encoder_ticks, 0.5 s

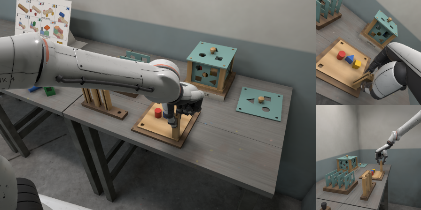R joints 39 -1 123 26 33 -62, 508 -263 109, 1 -1 -100, 98 -21 1, 6, tips 21 46 176, 23 85 178, 9 62 99, -14 57 89, -28 50 85. Torso joints 424. Base. Camera -77 -391 711, 71 23 -67, 28 -96 -3
2494,2032,3443,2346,2428,1340,6,21,46,176,23,85,178,9,62,99,-14,57,89,-28,50,85,424,0,0,2048

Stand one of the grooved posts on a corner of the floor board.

2480,1999,3420,2270,2478,1407,26,21,33,176,21,100,178,9,62,102,-14,57,92,-29,53,85,424,0,0,2048
